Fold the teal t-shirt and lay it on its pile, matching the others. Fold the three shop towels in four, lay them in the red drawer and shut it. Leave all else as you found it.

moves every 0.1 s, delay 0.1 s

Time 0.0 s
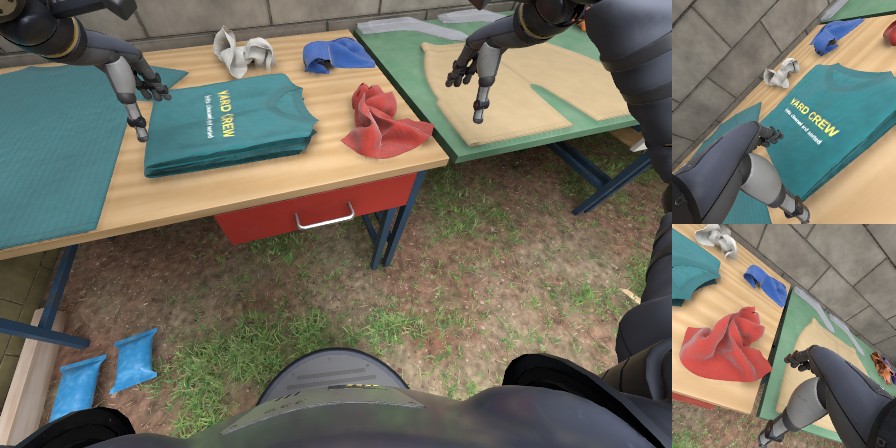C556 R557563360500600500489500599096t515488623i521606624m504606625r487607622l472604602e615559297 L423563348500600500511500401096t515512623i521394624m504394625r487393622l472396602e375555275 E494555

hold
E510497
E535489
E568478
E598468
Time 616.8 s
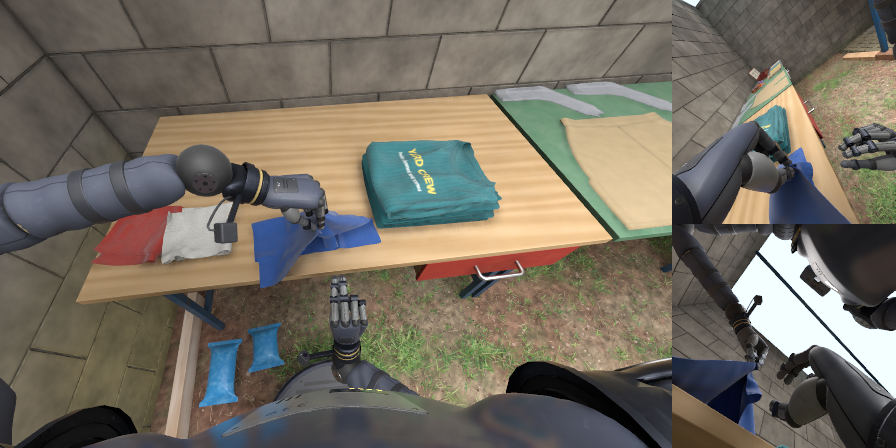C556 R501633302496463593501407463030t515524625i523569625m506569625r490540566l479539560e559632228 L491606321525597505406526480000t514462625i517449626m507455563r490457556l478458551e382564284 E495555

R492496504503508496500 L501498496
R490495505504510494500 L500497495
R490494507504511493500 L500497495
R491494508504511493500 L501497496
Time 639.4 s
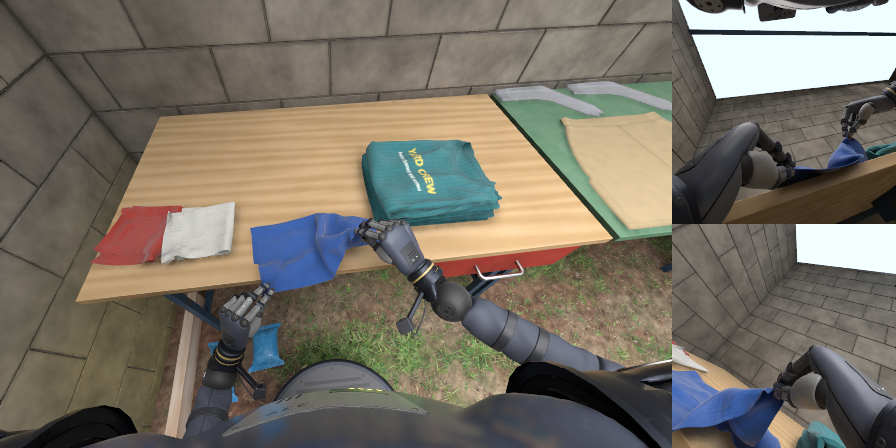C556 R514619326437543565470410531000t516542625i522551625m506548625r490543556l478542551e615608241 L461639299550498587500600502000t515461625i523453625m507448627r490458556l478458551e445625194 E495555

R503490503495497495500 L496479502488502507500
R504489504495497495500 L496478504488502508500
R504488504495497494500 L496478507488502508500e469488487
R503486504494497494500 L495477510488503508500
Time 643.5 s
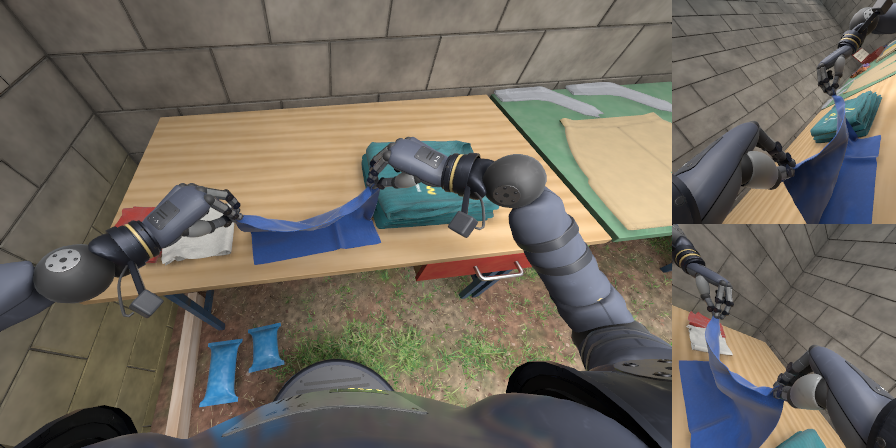C556 R519591336454583532432444547000t516542625i522551625m506547625r490543556l478542551e607609267 L452597320539576551453565440000t515460625i523453625m507448627r490457556l478458551e361554234 E495555

Re500500501 Le500495502
hold
Re500500501 Le500494503
hold
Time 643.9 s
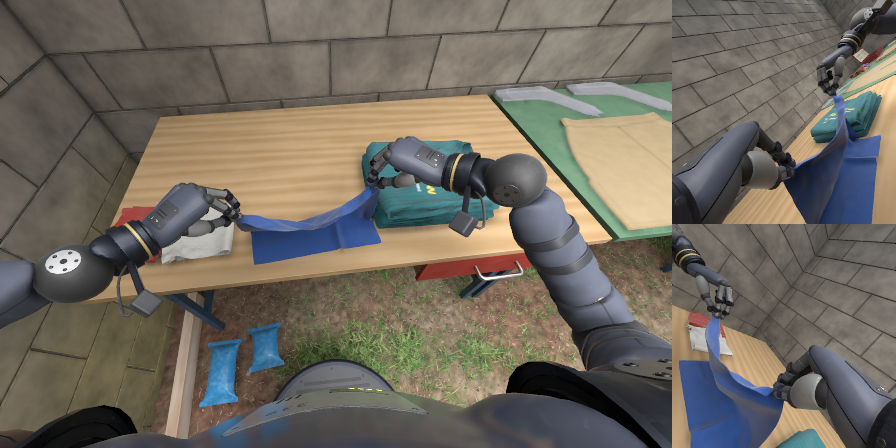C556 R519590336454583532432444547000t516542625i522551625m506547625r490543556l478542551e607609268 L452596320539576551453565440000t515460625i523453625m507448627r490457556l478458551e361552234 E495555

R500497502499499499500e500500501 L498495504498500501500e500491504
R500492505498498497500e498494517 L497490509496500503500e501484508
R499489508497498495500 L496489511496500504500e502482509
R499490510496497495500 L498494508e501489505
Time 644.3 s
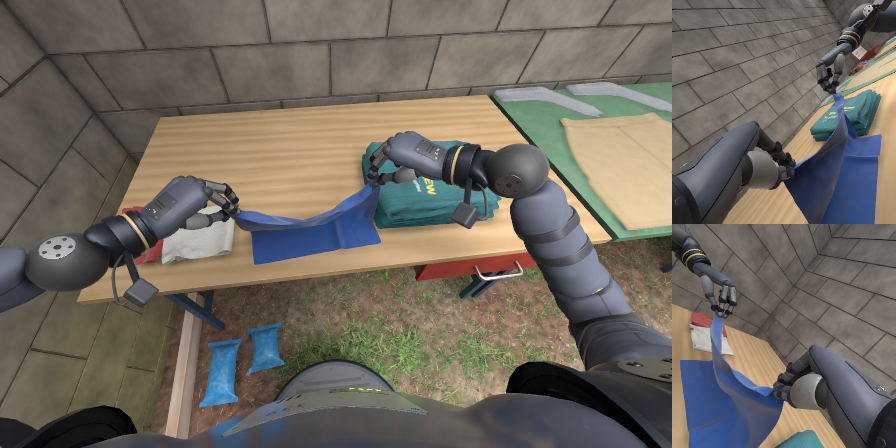C555 R519588338456585530429447547000t516542625i522551625m506547625r490543556l478542551e607607271 L451593322537579549451561438000t515460625i523453625m507448627r490457556l478458551e361548237 E495555

R499492508497498496500 Le500496502
hold
L499499499
hold
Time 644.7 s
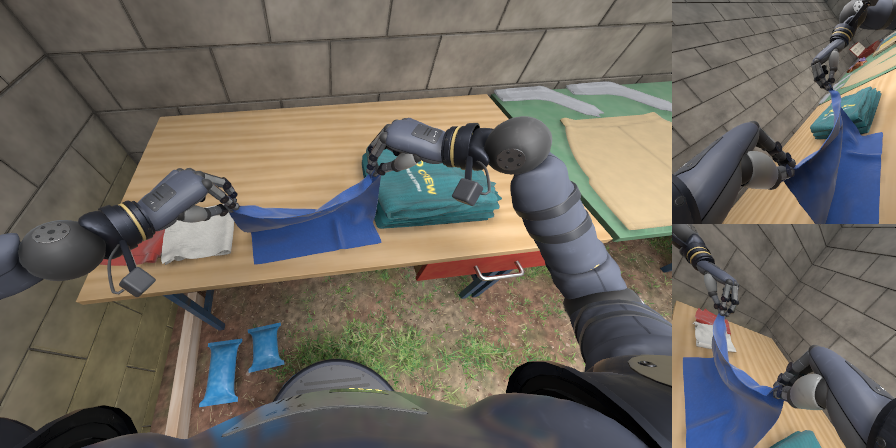C556 R518586340460588526426452547000t516542625i522551625m506547625r490543556l478542551e606604279 L451593323536580547451560437000t515460625i523453625m507448627r490457556l478458551e362545238 E495555

hold
hold
hold
hold
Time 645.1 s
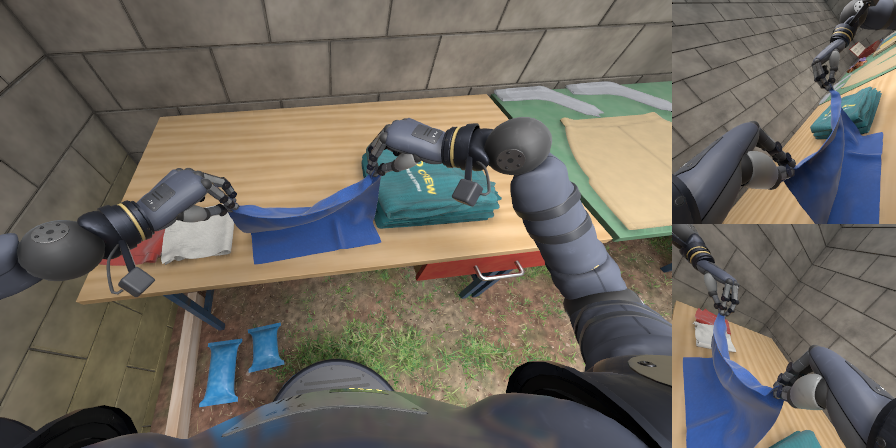C556 R518586340460588526426452547000t516542625i522551625m506547625r490543556l478542551e606604278 L451593323536580548451560437000t515460625i523453625m507448627r490457556l478458551e361545238 E495555

hold
hold
hold
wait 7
R500498501 L499496503502500499500
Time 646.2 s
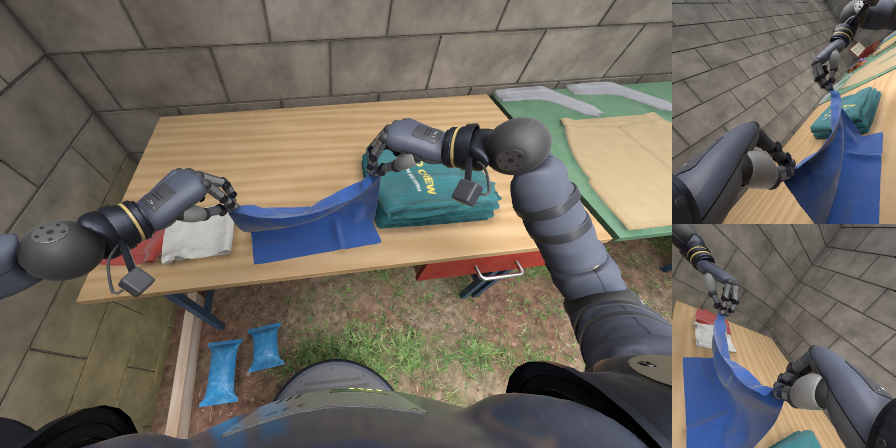C556 R518586340460588526426452547000t516542625i522551625m506547625r490543556l478542551e606604278 L451593323536580548451560437000t515460625i523453625m507448627r490457556l478458551e361545238 E495555

R500497502499499499500 L498492507503500497500
R499497503 L495490511504500496500
R497496505499498498500 L492488514506500495500
R496495507498498498500 L491487516507500494500
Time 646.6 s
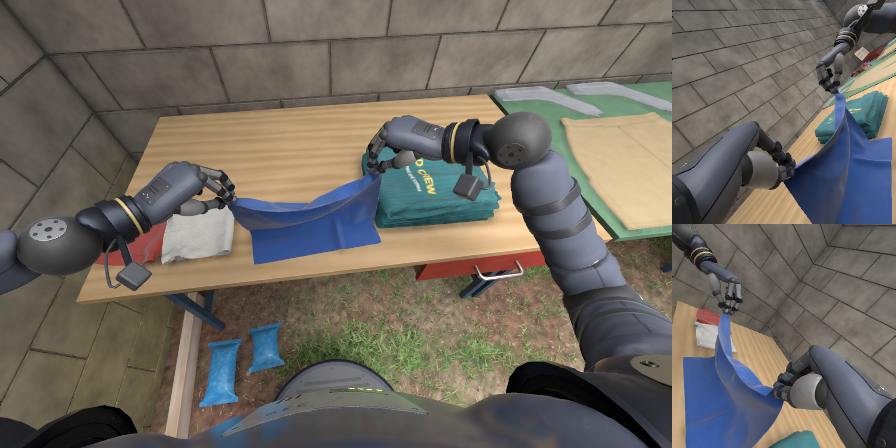C556 R518585341460588525425453547000t516542625i522551625m506547625r490543556l478542551e605603280 L450590326539577551453564440000t515460625i523453625m507448627r490457556l478458551e361547237 E495555

R497495508498499498500 L490488516507500494500
R496496509499499498500 L489490516507499495500
R495496511499499498500 L489492515506499495500
R492495513 L489493515504498496500
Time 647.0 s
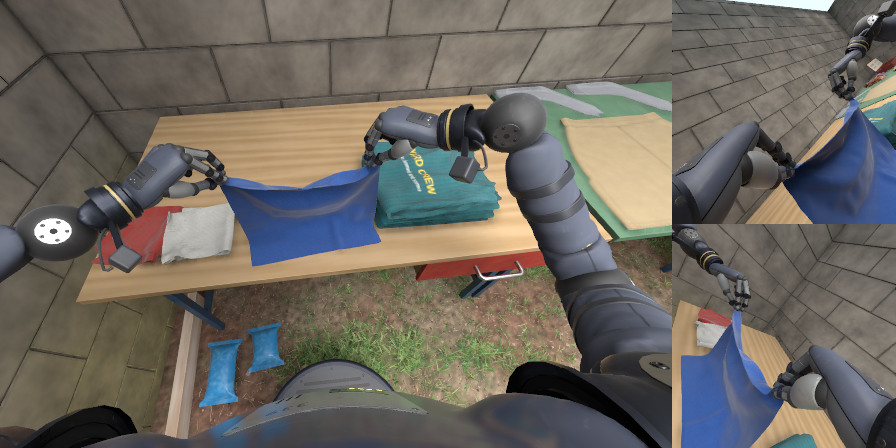C556 R517583344462590522423456546000t516542625i522551625m506547625r490543556l478542551e603600286 L446584334545568559459574446000t515460625i523453625m507448627r490457556l478458551e361551237 E495555

R489495515 L487493516502497499500
R489497517 L488495517500497500500
R491499518 L490498517499497500500
R494502519500501500500 L493501517499497501500
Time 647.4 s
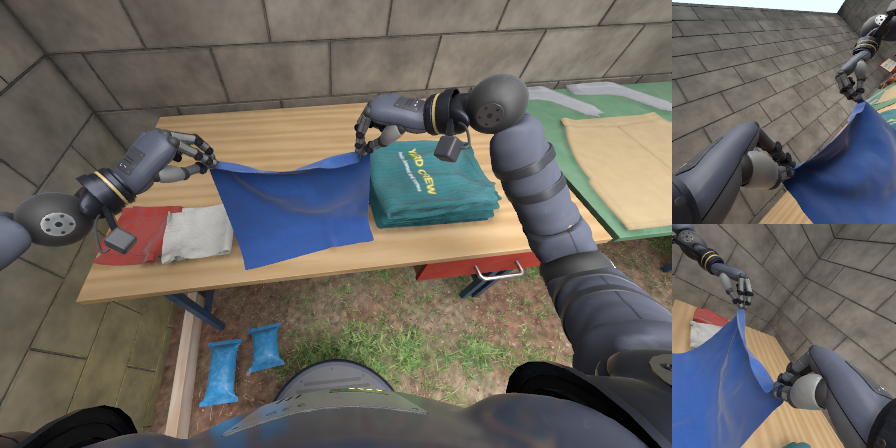C556 R512581351463590521422457546000t516542625i522551625m506547625r490543556l478542551e598599293 L440582341544564562463576447000t515460625i523453625m507448627r490457556l478458551e361552239 E495555

R496505518501502501500 L496504518498497502500
R497509517501502502500 L498508518497498502500
R498512518501502501500 L498512518497498502500
R499515518501502501500 L498514518497498502500
